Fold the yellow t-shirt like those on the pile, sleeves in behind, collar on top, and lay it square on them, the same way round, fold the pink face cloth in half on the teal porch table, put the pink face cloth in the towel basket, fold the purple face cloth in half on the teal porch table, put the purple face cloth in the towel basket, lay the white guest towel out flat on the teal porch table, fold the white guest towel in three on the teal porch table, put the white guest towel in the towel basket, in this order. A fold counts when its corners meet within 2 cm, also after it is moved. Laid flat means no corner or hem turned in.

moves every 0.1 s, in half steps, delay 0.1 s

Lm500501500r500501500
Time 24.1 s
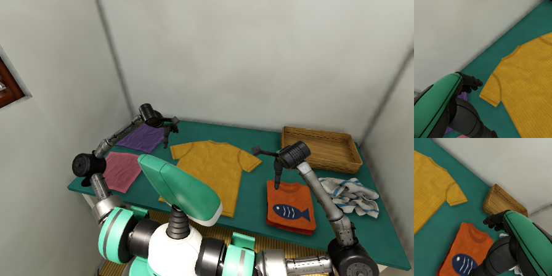C538 R565644376500600500530500595096t515488623i521606624m504606625r487607622l472604602e598655306 L458650439499600500470499404096t515512623i521394624m504394625r487393622l472396602e381647395

L498500504500502500500t500494501i500506501m500506500r500506500l500504502
L497504510502506500500t500489501i500511501m500512500r500512500l500509504
L494508520502512500500t500488501i500512501m500512500r500512500
L491512527502518500500t500487500i500512500m500512500r500512500l500504502
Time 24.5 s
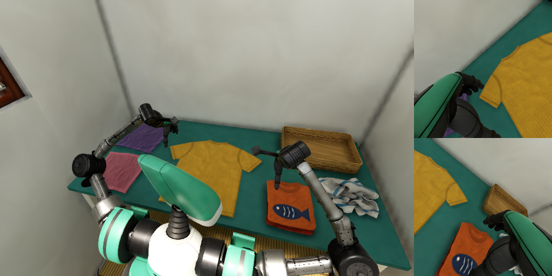C538 R565644376500600500530500595096t515488623i521606624m504606625r487607622l472604602e598655306 L457651441499600500466500406082t515502624i521405626m504405625r488404622l472403606e380648395

L487514535504522500500t500488500i500511500m500512500r500512500l501506503
L486516541504526500500t500488500i500511500m500512500r500512500l501510503
L486518543506528501500t500488500i500511500m500512500r500512500l500515502
L486520543506528501500t500489500i500511500m500512500r500512500l500514501
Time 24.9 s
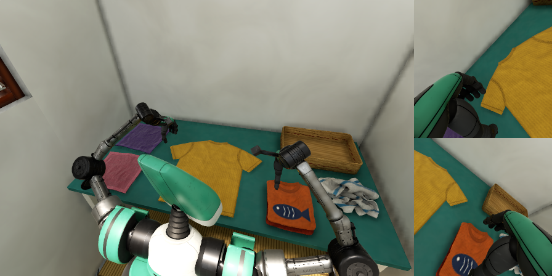C538 R565644376500600500530500595096t515488623i521606624m504606625r487607622l472604602e598655306 L454654449499600503449502414053t515487624i521419626m504419625r488419622l473415609e378652395

L486520541504528500500t500491500i500505500m500505500r500505500l500511500
L486520541504530500500t500498500i500506500m500505500r500505500l500505500
L486520539506530501500t500498500m500503500l500503500
L489520537506528501500t500497499i500503499m500502499
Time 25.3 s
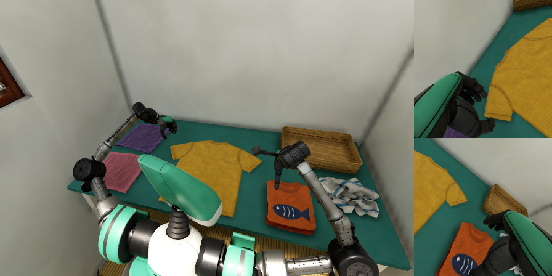C538 R565644376500600500530500595096t515488623i521606624m504606625r487607622l472604602e598655306 L451659459500600507429505429037t515480624i521428626m504428625r488428622l472425609e377657396

L489520535504528500500t501485497i500508498m500504499l500501500
L491522533504528500500t500498500i500502500m500501500e504506504
L491522531506530501500t500493499i500504500m500503500
L491520529506530501500t499506502i500496501m500499501
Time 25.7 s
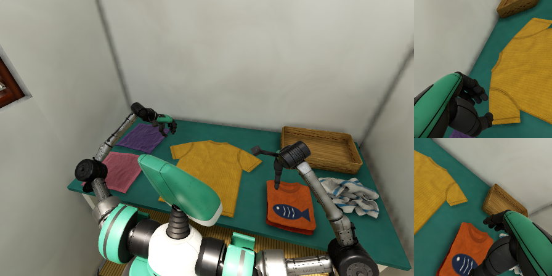C538 R565644376500600500530500595096t515488623i521606624m504606625r487607622l472604602e598655306 L449663466501600510417506444027t515473623i521432625m504430625r488428622l472426609e378659397

L493522530506528501500
L493522528504528500500t500506501
L494524526504530500500m500499500
L496526524506530501500
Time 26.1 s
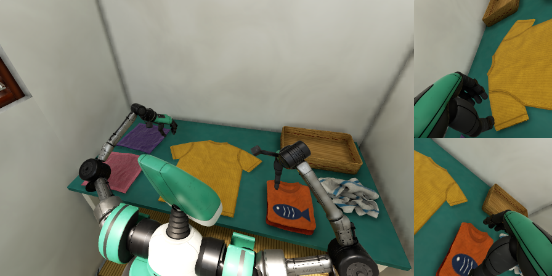C538 R565644376500600500530500595096t515488623i521606624m504606625r487607622l472604602e598655306 L448668472503599512407508464033t515478625i521429625m504429626r488428622l472426609e380661400

L496530526508528503500
L495534530508526503500
L497538530508528503500
L497542530508528505500
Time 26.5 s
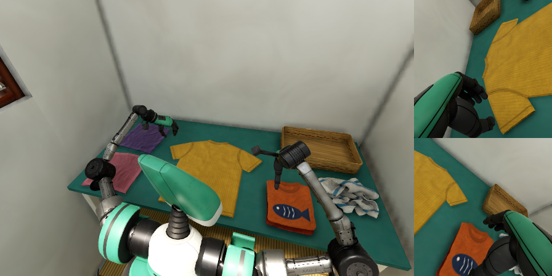C538 R565644376500600500530500595096t515488623i521606624m504606625r487607622l472604602e598655306 L447677479505598517401507488034t515478625i521429625m504429625r488428622l472426609e384664403

L497542528510528505500
L498542526510528505500
L496542522508528505500
L498542520508528503500
